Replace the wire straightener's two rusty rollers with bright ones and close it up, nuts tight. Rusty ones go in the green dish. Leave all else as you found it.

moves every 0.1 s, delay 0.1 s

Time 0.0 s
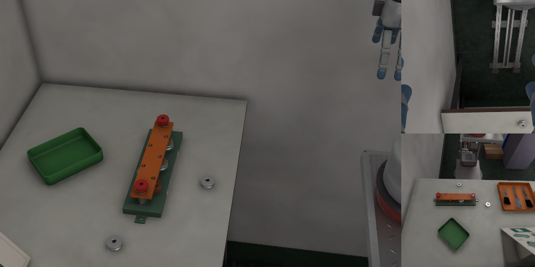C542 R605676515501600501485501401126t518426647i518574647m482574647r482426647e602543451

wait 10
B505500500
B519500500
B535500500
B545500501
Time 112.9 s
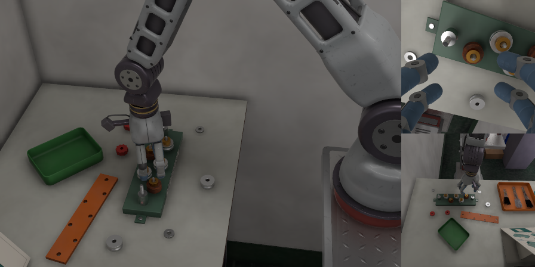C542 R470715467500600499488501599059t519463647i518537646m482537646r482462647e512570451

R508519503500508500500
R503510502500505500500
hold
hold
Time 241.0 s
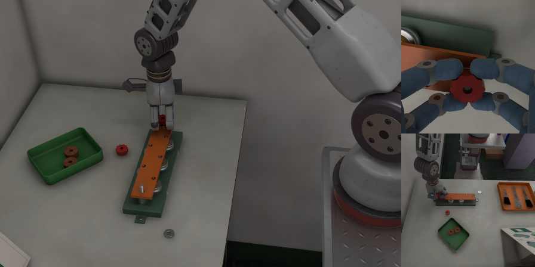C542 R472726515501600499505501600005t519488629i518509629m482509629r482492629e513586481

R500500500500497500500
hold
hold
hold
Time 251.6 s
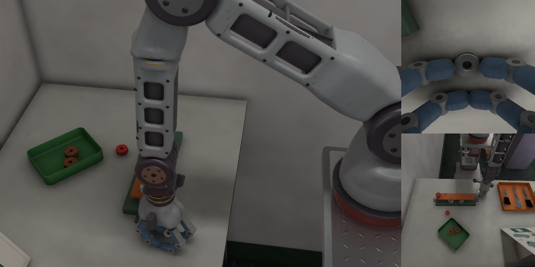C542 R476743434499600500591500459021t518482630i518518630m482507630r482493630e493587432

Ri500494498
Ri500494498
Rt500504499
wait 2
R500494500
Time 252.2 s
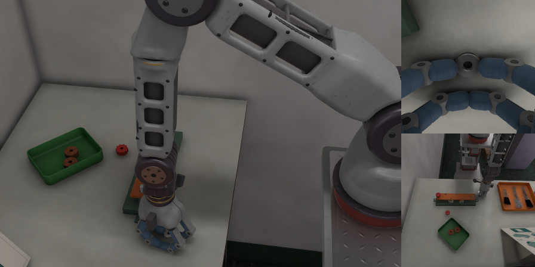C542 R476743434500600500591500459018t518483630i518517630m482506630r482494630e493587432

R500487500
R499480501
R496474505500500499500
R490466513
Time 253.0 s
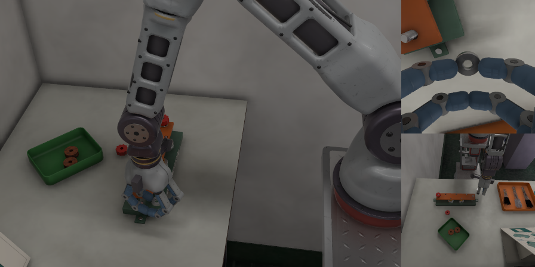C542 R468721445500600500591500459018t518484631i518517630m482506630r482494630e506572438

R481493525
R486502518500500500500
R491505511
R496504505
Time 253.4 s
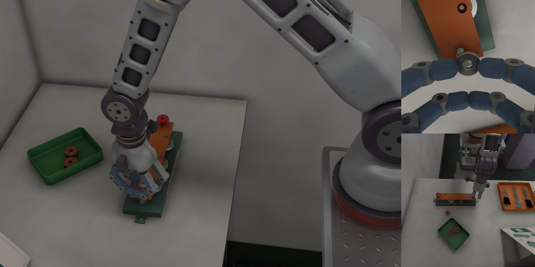C542 R462721453501600500591499459018t518484631i518517630m482506630r482494630e505574442

R499502502
hold
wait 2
R499501500
R499502499
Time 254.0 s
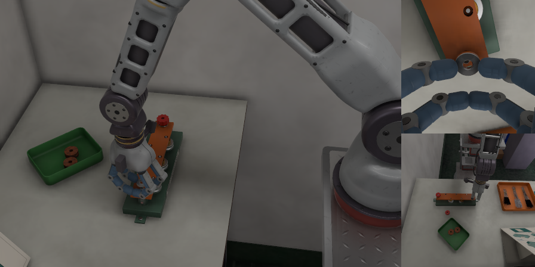C542 R461721453500600500591500459018t518484631i518517630m482506630r482494630e504575443

R499504499
R500504500500500501500
R500505500
R500505500
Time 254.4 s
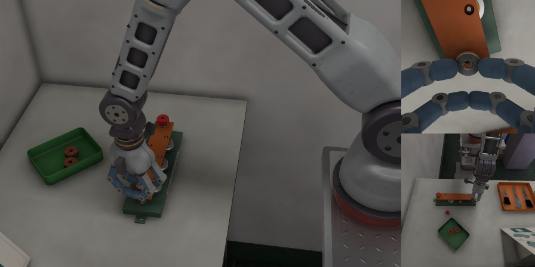C542 R461723453500600500591500459018t518484631i518517630m482506630r482494630e503576443

R500505500
R500505500
R500505500
R500505500
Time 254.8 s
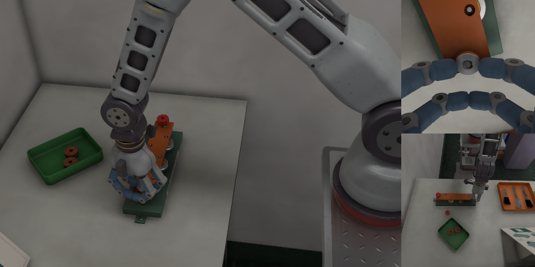C542 R461724453500600500591500459018t518483631i518517630m482506630r482494630e502577443

R500504500
R500504500
R500504500
R500504500
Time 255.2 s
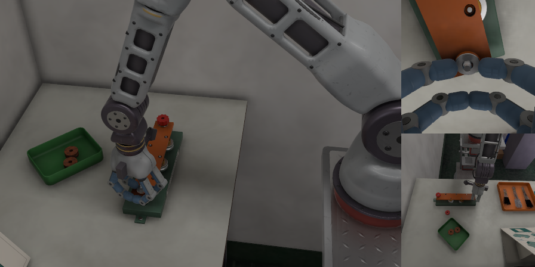C542 R461727453500600500591500459018t518484631i518517630m482506630r482494630e501579443

R500503500
R500503500
hold
R500500500
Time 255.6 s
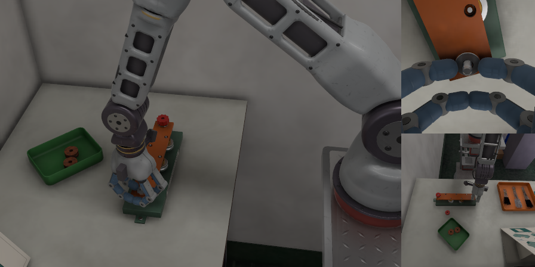C542 R461727453500600500591501459018t518484630i518517630m482506630r482494630e501579443

hold
hold
hold
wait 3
R500500500500500499500t500502499i500497499m500498499r500502499
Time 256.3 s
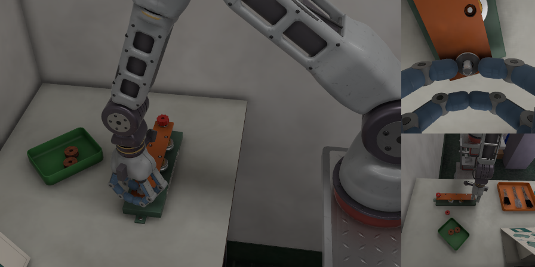C542 R461727453500600500591500459018t518484630i518517630m482506630r482494630e501579443

R500499500t500499500i500500501m500499500r500501500
Ri500501500m500501500r500499500
hold
Rt500498500i500504500m500505500r500495500
Rt500495500i500507500m500512500r500488500
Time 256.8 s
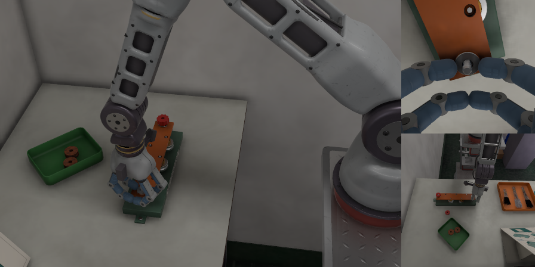C542 R461727453500600500591500459019t518483631i518518631m482508630r482493630e501579443

Rt500492500i500509500m500514500r500485500
R500498500t500495500m500511500
R500491500t500498500i500503500
R500483502500501500500t500501500i500499500
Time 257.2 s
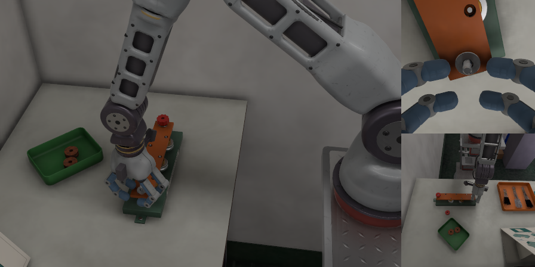C542 R461727453500600500591500459034t518476631i518526631m482520630r482480630e501579443

R496479511500506500500
R493480524500512500500i500497500
R487490540500520500500
R483502552500526500500
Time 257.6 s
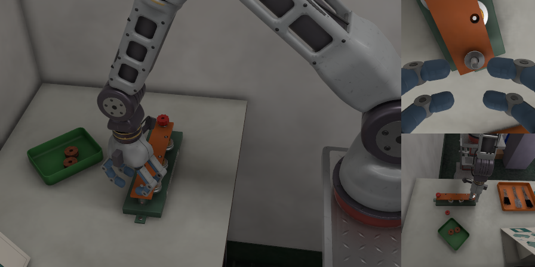C542 R459719458500600500587500451032t518477631i518525631m482522630r482477630e505575445

R481513558500531500500
R482518558500532500500
R482522555500532500500
R483525551500529500500
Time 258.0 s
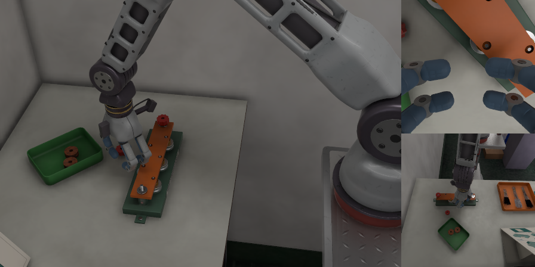C542 R451724483500600499555499417031t518477631i518523631m482522630r482477630e501587462

R486524543501524500500
R489523535501518500500
R492518524501512500500
R496514515500507500500
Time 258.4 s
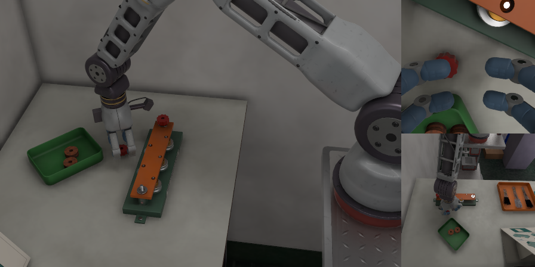C542 R446734500501600499526499403031t518477631i518523631m482522630r482477630e498599471

R498507507500503501500
hold
hold
hold
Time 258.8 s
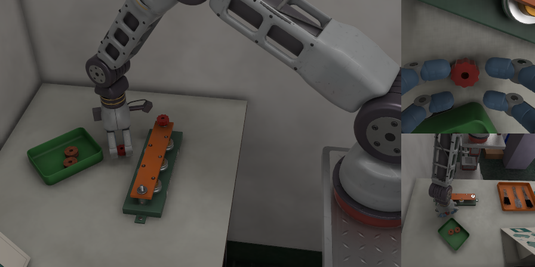C542 R445736503500600499522499402031t518477631i518523631m482522630r482477630e498601473

R501503501501500500500
R501506502
R501510502
R500512501
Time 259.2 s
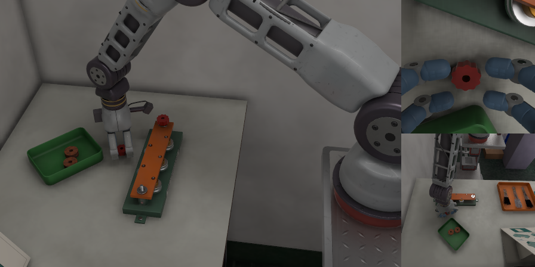C542 R445738503500600500522500402031t518477631i518523631m482522630r482477630e497602473

R500511500
R500508500
R500504500500501500500
hold
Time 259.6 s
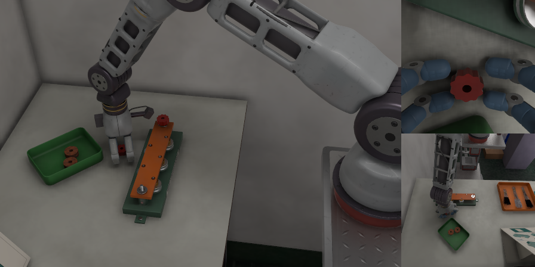C542 R445742504500600500522500402031t518477631i518523631m482522630r482477630e496605474

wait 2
Rt500503500i500496500m500497500r500503500
Rt500505500i500495500m500495500r500504500
Ri500495500r500504500
Rt500503500i500495500m500495500r500504500
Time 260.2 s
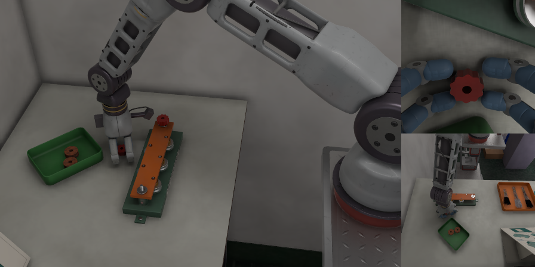C542 R445742503500600500521500402022t518481631i518519631m482519630r482481630e496605474

Rt500502500i500495500m500495500r500504500
Rt500503500i500495500m500495500r500504500
Rt500503500i500495500m500495500r500504500
Rt500504500i500495500m500495500r500504500
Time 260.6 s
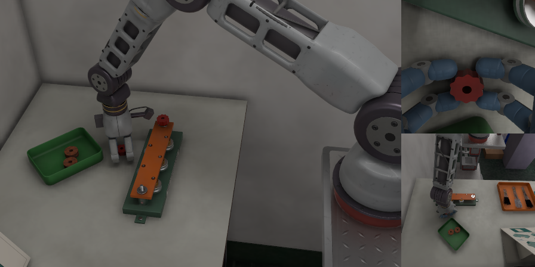C542 R445742503500600500521500402014t518484631i518514631m482513630r482485630e496605474

Rt500504500i500495500m500495500r500504500
Rt500499500i500499500m500499500r500501500
Rt500501498i500496497m500496498r500504498
Rt500504496i500492494m500493495r500507495
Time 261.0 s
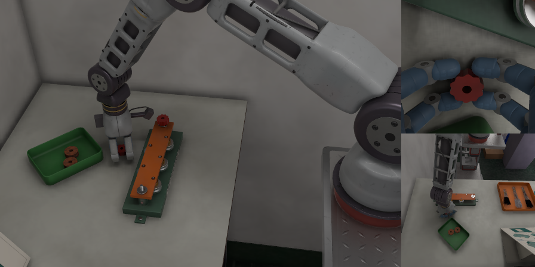C542 R445742503500600500521500402011t518485631i518512631m482511631r482486631e496605474

Rt500506496i500491494m500491494r500510494
Ri500492496r500509495
R500497500i500493497
R500493500m500493497r500507497
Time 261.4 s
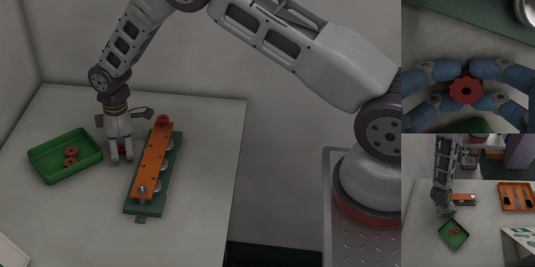C542 R445742503500600500521500402006t518487629i518509629m482509629r482488629e496605474

R501484496500497500500
R504475490500491500500
R508468478500484500500
R514467464500477500500
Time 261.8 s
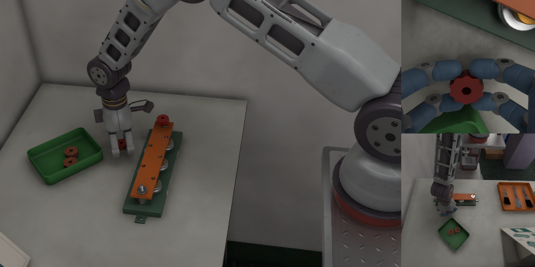C542 R447733499500600500532500405006t518487629i518509629m482509629r482488629e499596470

R518470452500472500500
R520476447500470500500
R520482446500470500500
R521487446500471499500
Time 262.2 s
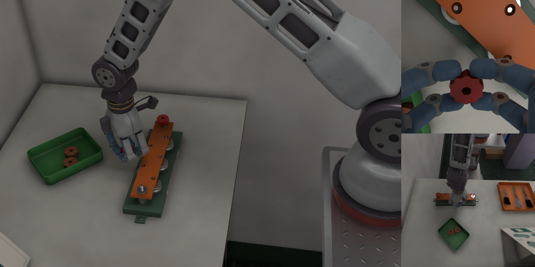C542 R455722478499600501568501427006t518487629i518509629m482509629r482488629e504581457

R519492451499474499500
R516497458499480500500
R512500469499486500500
R508502478500491500500
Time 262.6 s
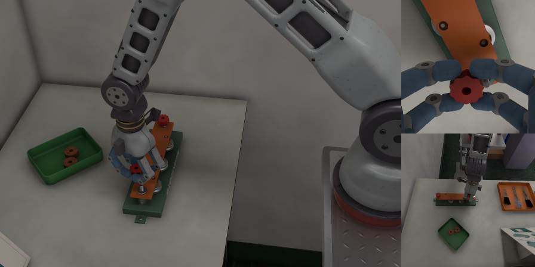C542 R462720460500600500587501450006t518487629i518509629m482509629r482488629e506575447

R505503487
hold
R501500499499500499500
hold
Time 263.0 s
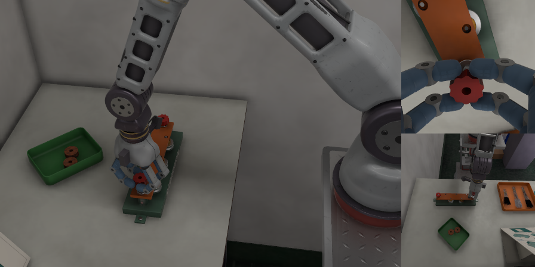C542 R463721457500600500589500454006t518487629i518509629m482509629r482488629e505574445

R500500501500500500500
R500501501
R500502500
R501503500500499500500
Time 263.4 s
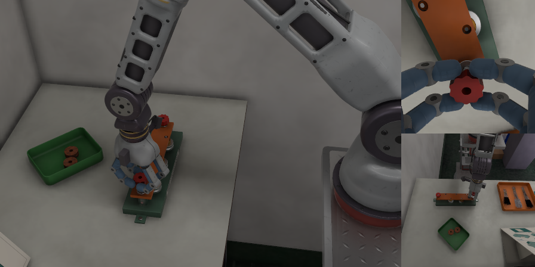C542 R463721457500600500589500454006t518487629i518509629m482509629r482488629e505575445

R501505500t500504499m500493496r500508496
R500505500
R499506500
R500505500
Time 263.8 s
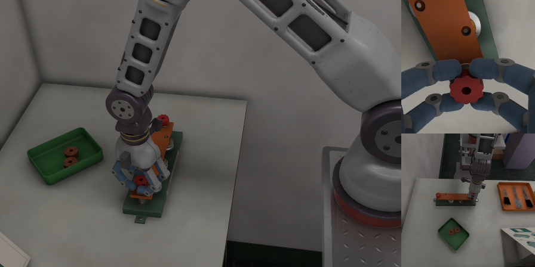C542 R463723457500600500589500455006t518487630i518509629m482509629r482488629e504576446

R500506500
R500505500
R500505500
R500503500
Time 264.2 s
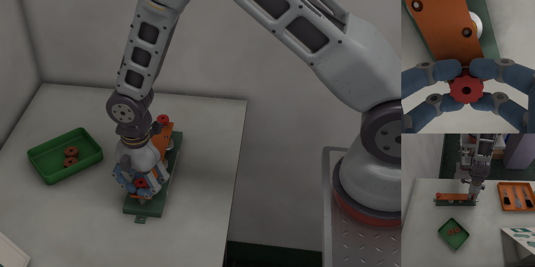C542 R463725457500600500589500455006t518487630i518509629m482509629r482489629e503577446

R500503500
hold
hold
R500500500
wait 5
R500502500500501500500
R500503500499506500500
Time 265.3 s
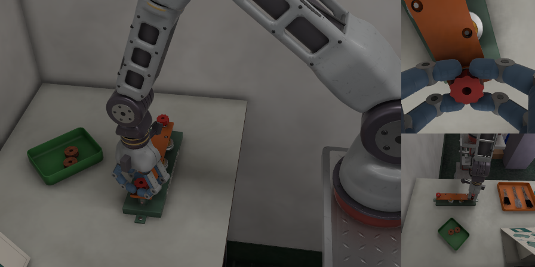C542 R463725457500600500589500454006t518487629i518509629m482509629r482489629e503578446

R500503499499525500500
R500502499500545500500
R500502499500556499500
R500502499500559499500
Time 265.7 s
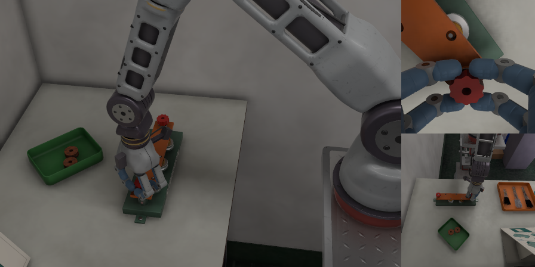C542 R463726457500600500554500416006t518487629i518509629m482508628r482489628e503578446

R500502499500559499500
R500502499500559500500
R500503500500559500500
R500502500500560499500
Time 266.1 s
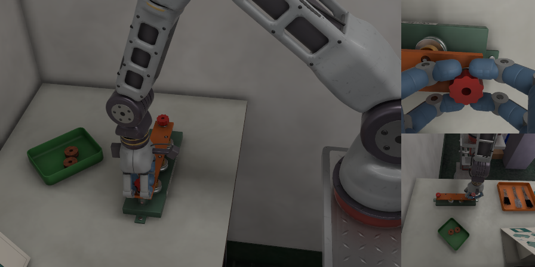C542 R463726457499600500484500401006t518487629i518509629m482508628r482489628e503578446

R500502500500560499500
R500503499500559499500
R500502500501559500500
R500502500501559500500
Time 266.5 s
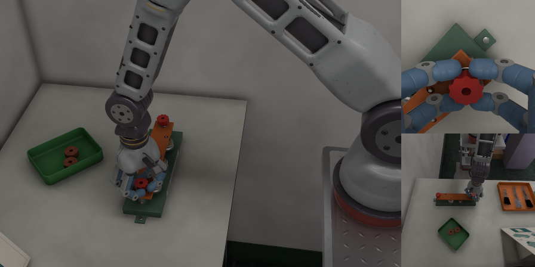C542 R463726457500600500410500455006t518487629i518509629m482508628r482489628e502578446

R500502500500559500500
R500502500500559500500t500504498i500495498m500494498
R500502500500559499500
R500502500500559499500
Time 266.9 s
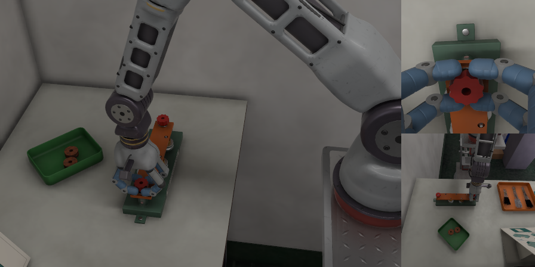C542 R463726458500600500407500536006t518487629i518509629m482509629r482489628e502578446

R500503500500560500500
R500502500501560500500
R500502499501559500500
R500503499500559500500
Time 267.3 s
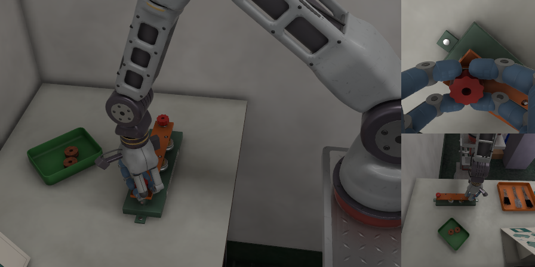C542 R463726458500600500465500594006t518487629i518509629m482509629r482489628e502578446

R500502500500559500500
R500502500500559499500
R500502499500559499500
R500502499500559499500
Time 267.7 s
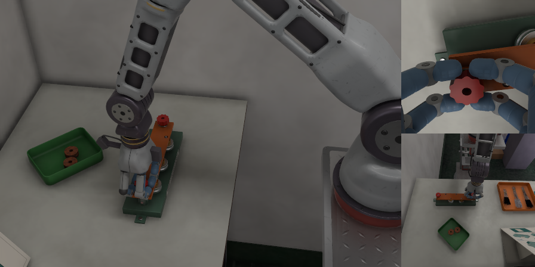C542 R463726458500600500545500589006t518487629i518509629m482509629r482489628e502578447

R500502499501559500500
R500503499501560500500
R500503499500560500500
R500502499500555499500
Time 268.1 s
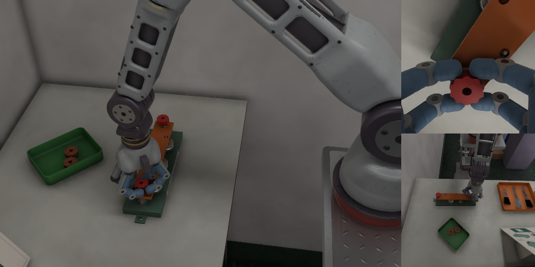C542 R463726457500600500597501525006t518487629i518509629m482509629r482490628e503578446

R500499500500536499500
R500497500
R500497500500503500500
hold
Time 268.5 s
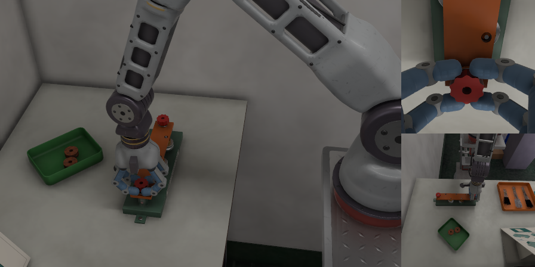C542 R463725457500600500600500494007t518487630i518509630m482509630r482489629e503578446

hold
R500500500
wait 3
R500499500500499500500t500503498i500496498m500496498r500504498
R500498500500498500500t500501500i500499500m500499500r500501500
R500498500500498500500t500499500i500501500m500501500r500499500
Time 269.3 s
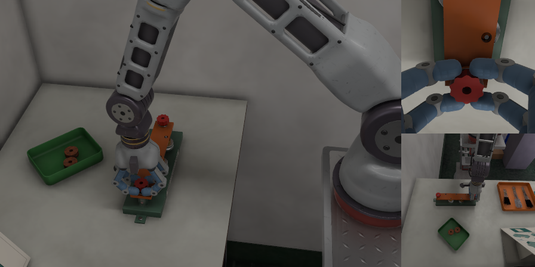C542 R463725457500600500600500496007t518487630i518510630m482509630r482489630e503577446

R500498500500498500500
R500499500500498500500t500499499i500501499m500501499r500500499
R500499500500494500500t500499499i500501499m500501499r500499499
R500499500500474500500t500496499i500504499m500504499r500496499
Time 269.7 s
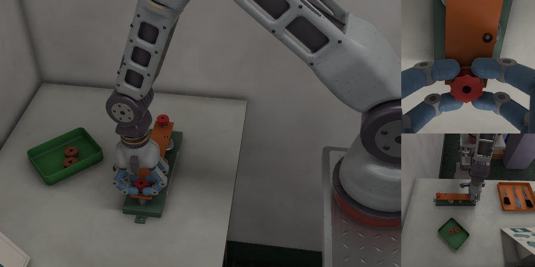C542 R463725457500600500600500500011t518485630i518512630m482511630r482487630e503577446

R500499500500452501500t500494500i500508500m500509500r500494500
R500500499499440501500t500494501i500508500m500510501r500494500
R500500500499438500500t500499501i500505500m500506501r500497501
R500501500500438500500i500501501m500501501
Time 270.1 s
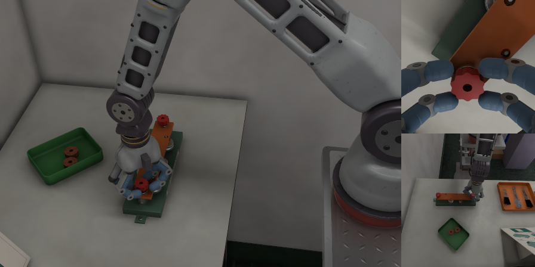C542 R463725457500600500572500569024t518479630i518519630m482520630r482481630e503577446

R500500500500437500500r500501501
R500501499500437500500t500501500
R500500500499438501500i500499500
R500500500499438501500
